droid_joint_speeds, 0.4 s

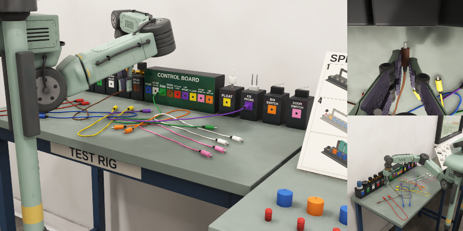R joints 18 106 -87 86 103 -92 62, 738 257 65, 6 1 -100, 13 -99 -1, 11. Torso joints 618. Base. Camera -339 -953 394, 72 65 -26, 67 -74 1

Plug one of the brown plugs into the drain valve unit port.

[-0.01, -0.03, 0.00, -0.02, -0.04, -0.01, 0.00, 1.00, 0.004, 0.000, 0.000, 0.000]
